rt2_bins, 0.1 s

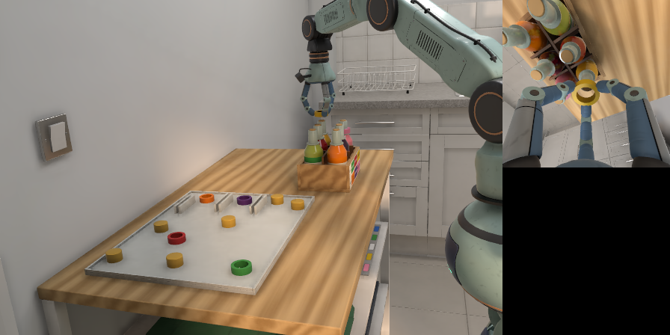R 454 -471 204, 0 0 -100, 52 -85 0, 36, tips 0 -27 146, 23 13 146, -22 13 146. Base. Camera 127 1021 478, 34 -90 -28, -94 -34 -8

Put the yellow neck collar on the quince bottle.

0 128 128 127 128 128 128 217 128 128 128 128 128 128 128 128 128 128 128 128
